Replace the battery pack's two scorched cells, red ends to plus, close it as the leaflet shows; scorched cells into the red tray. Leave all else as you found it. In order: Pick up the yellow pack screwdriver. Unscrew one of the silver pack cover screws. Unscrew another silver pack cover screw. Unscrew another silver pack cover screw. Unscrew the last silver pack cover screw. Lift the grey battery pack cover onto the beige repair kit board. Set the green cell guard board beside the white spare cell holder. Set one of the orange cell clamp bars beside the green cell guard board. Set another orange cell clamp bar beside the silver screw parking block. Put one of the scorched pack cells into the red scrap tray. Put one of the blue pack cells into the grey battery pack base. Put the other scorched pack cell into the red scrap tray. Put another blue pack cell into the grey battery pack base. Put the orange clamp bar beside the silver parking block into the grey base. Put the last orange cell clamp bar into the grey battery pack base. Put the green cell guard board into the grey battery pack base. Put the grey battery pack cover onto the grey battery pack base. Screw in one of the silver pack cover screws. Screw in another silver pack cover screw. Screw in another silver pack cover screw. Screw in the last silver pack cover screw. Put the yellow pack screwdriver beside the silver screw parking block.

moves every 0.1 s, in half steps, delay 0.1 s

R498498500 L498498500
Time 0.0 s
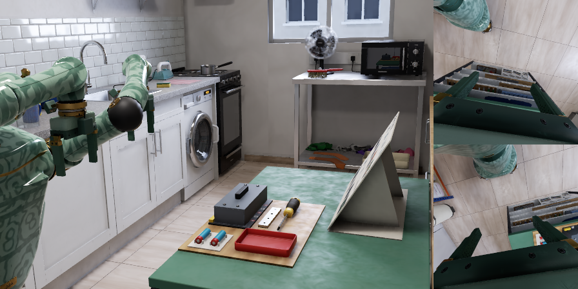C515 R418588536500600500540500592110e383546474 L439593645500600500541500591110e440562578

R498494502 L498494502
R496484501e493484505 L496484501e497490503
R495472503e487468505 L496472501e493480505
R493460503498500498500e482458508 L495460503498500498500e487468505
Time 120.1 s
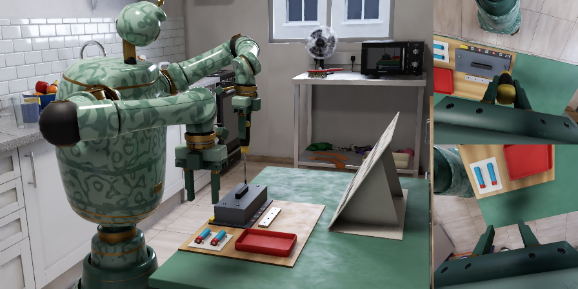C515 R492605519500600500592500461050e426550489 L522593626496600503533499594029e525527696

L500502500502394500500
L502500500502392500500
L502502500502394498500
L502502500502394498500
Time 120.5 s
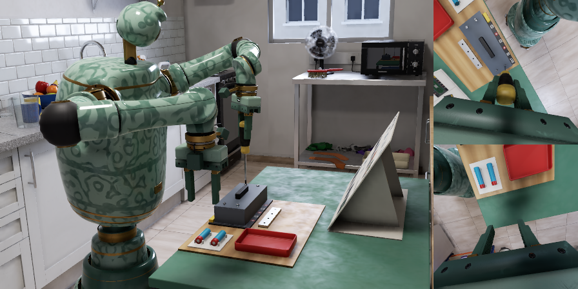C515 R492605519500600500592500461050e426550489 L522593625496600499454499589029e525530698

L502502502502394498500
L502502502504394501500
L503502503504394501500
L502502502504394501500
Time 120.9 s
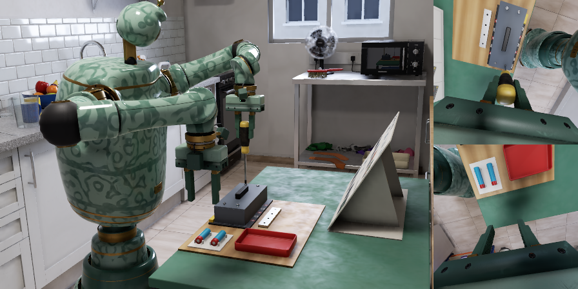C515 R492605519500600500592500461050e426550489 L522593625499600496404500529029e526532700

L501504504504394499500
L501502504504394499500
L501502504504394501500
L501504504504394501500
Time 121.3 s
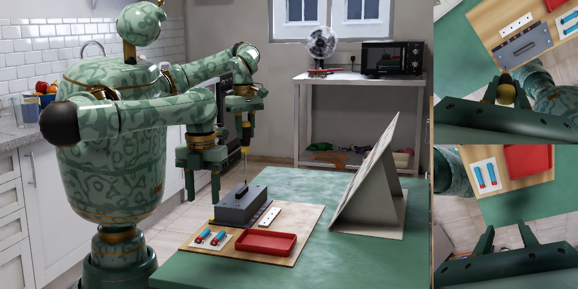C515 R492605519500600500592500461050e426550489 L523593625503600496413501451029e527534700

L501504504504394501500
L499502506504394501500
L499502506504394501500
L499504506503394503500
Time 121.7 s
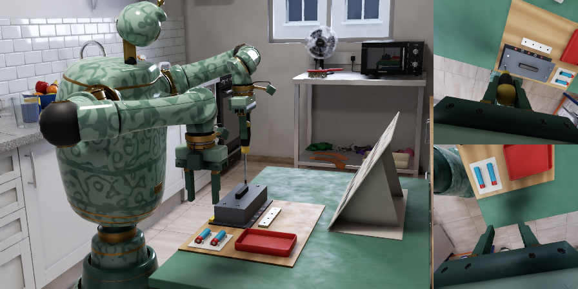C515 R492605519500600500592500461050e426550489 L523593625505600499475500403029e527536699

L499504506503394503500
L499502506503394503500
L499502504504394501500
L497502503504394501500
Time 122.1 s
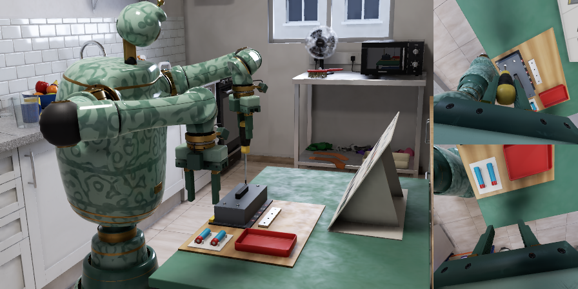C515 R492605519500600500592500461050e426550489 L523593626504600502553500415029e528539697

L497502503504394501500
L497502503502394500500
L497504503502394500500
L499504504502402500500
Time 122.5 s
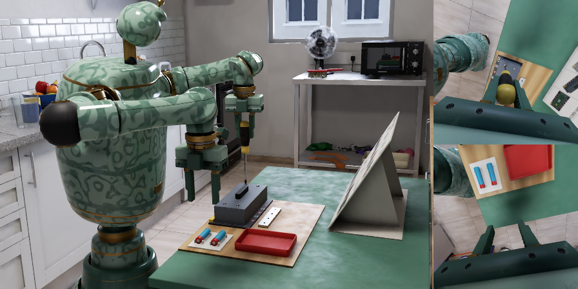C515 R492605519500600500592500461050e426550489 L523593626502600505598499480029e530542696

L499504504502440500500
hold
hold
hold
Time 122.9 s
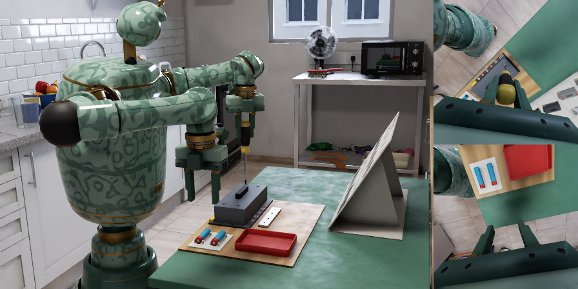C515 R492605519500600500592500461050e426550489 L522593626500600504599500517029e530546696

L500498502
L502492502502508500500
L502492502502548498500
L500494500500590498500
L500498498500610500500
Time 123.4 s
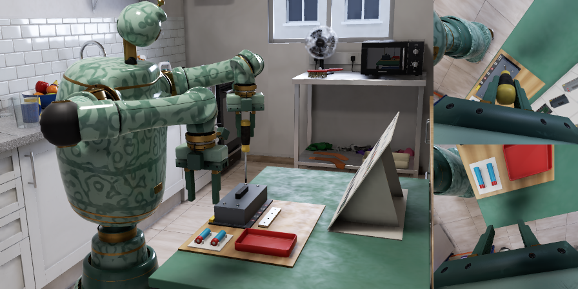C515 R492605519500600500592500461050e426550489 L523592626501600506600500492029e530544696

L500498500500614500500
L500498500498614500500
L500498498498612500500
L500498498498612500500
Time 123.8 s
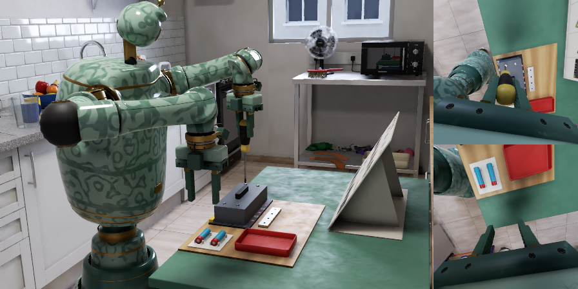C515 R492605519500600500592500461050e426550489 L523592626504600504558501419029e529539696

L500498498498614498500
L500498498498614498500
L498498498500614500500
L498498498500614500500
